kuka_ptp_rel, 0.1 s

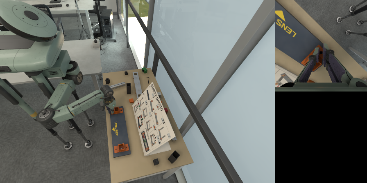R joints 106 91 -82 134 96 -94 -18, 492 -215 39, 1 0 -100, -73 68 0, 10. Torso joints 621. Base. Camera 587 -794 939, 12 64 -76, 99 -14 4

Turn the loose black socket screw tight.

PTP_REL {A1 0.17, A2 0.98, A3 -0.37, A4 0.31, A5 0.37, A6 0.96, A7 12.22}
GRIP(0.0)
